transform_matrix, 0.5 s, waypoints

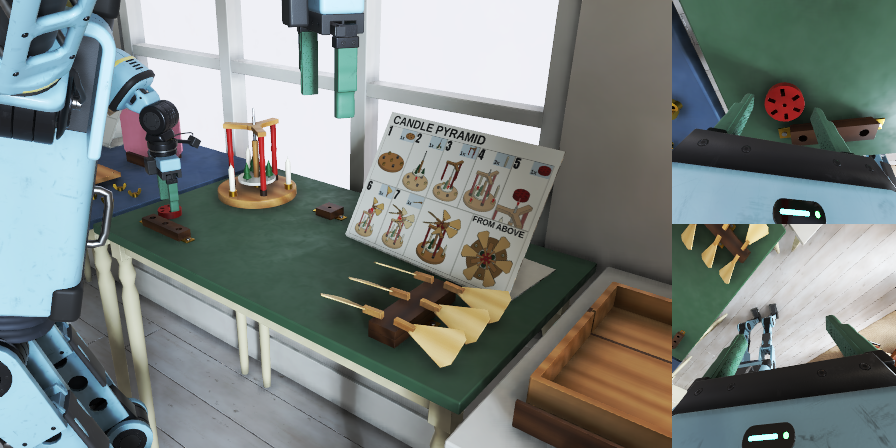R 352 -320 456, 0 0 -100, 0 -100 0, 110. L 224 488 38, 0 1 -100, 16 -99 0, 80. Base. Camera 117 -992 613, 32 86 -41, 94 -34 0
right matrix: 1.000 -0.001 0.001 0.352 -0.001 -1.000 0.001 -0.320 0.001 -0.001 -1.000 0.456; gripper: 0.110
left matrix: 0.986 0.164 0.003 0.224 0.164 -0.986 0.005 0.488 0.004 -0.005 -1.000 0.038; gripper: 0.080
base: 0.000 0.000 0.000

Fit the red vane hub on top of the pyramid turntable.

right matrix: 1.000 -0.001 0.000 0.352 -0.001 -1.000 0.000 -0.320 0.000 0.000 -1.000 0.456
left matrix: 0.987 0.163 0.003 0.225 0.163 -0.987 0.005 0.487 0.004 -0.004 -1.000 0.012; gripper: 0.076
